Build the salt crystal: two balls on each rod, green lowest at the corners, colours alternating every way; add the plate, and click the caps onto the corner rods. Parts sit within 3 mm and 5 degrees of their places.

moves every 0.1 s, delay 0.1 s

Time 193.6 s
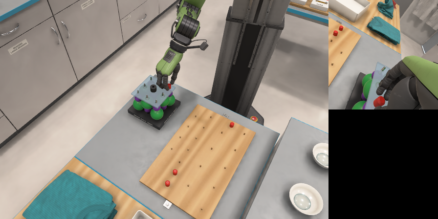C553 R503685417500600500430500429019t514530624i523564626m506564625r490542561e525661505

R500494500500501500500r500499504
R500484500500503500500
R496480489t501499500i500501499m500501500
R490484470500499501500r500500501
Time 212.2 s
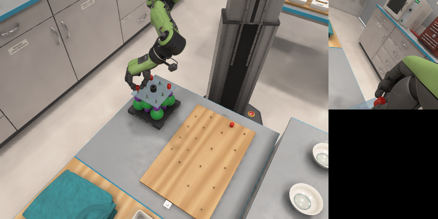C553 R473681411486599499401486492010t516532625i524557625m507557625r490540562e495641487

R499501500
R499503500500499500500
R500504500500498500500
R500503500500497500500
R500503500500497500500
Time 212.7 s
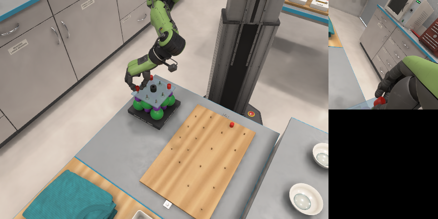C553 R473682411486599499401486490010t516532625i524557625m507557625r490540562e495641488

R500504500500497500500
R500504500500497500500
R500505500500496500500
R500505500500496500500
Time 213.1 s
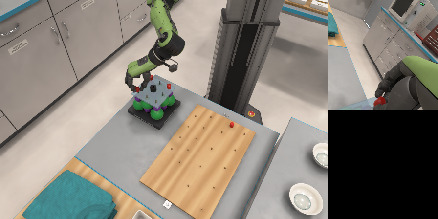C553 R473684411486599498402486486010t516532625i524557625m507557625r490540562e495641490

R500505500500497500500
R500503500500498500500
hold
hold
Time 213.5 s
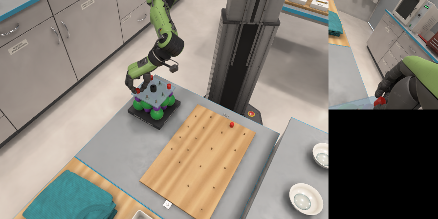C553 R473686411486599498403486481010t516532625i524557625m507557625r490540562e495641491

hold
Rt500505498i499498499
R500501500500499500500t500510497i499495499m499496498
R501503500500497500500t501516495i498493498m499493497r500501498
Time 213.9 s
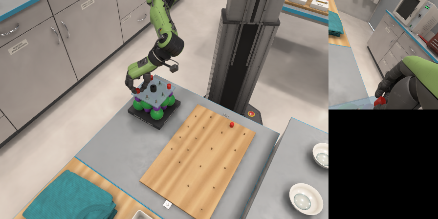C553 R473686411486599498403486481010t516532625i524557625m507557625r490540562e495640491

R501505501500496500500t501517494i498492497m499492496r500500497
R500506501500496500500i498491497m500491496r500500497
R499507500500497500500r500501497
R499506500500498500500m500492497r500501497
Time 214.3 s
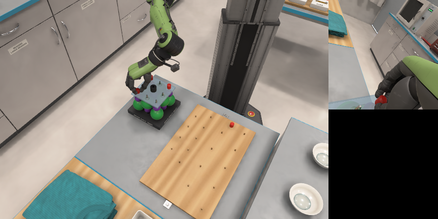C553 R474687411486599497404486476007t515535624i524557625m506557625r490541560e494640493

hold
R498503500500502500500
R499500499500505499500t501513496i498490496m499491496r500501499
R499498499501505499500
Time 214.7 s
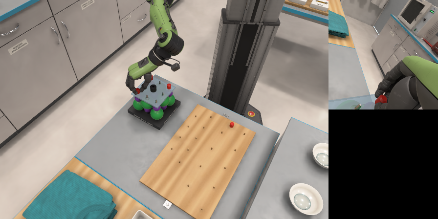C553 R474687411486599496404486476007t516536623i524557626m506557625r490542557e494640493

R499496499501504500500
R499496500t502515495
hold
hold
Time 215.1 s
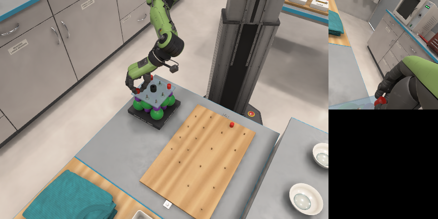C553 R473686411487599498403486481007t515534624i524556625m505556625r490543556e495641491

Rt501513496i499494498m500495498
Rt500504499i500498500m500498500
R501497500499501500500t500499500i500501500m500501500
R501497500t500498500i500502500m500502500
R501494500500504500500t500497499i500503499m500503499
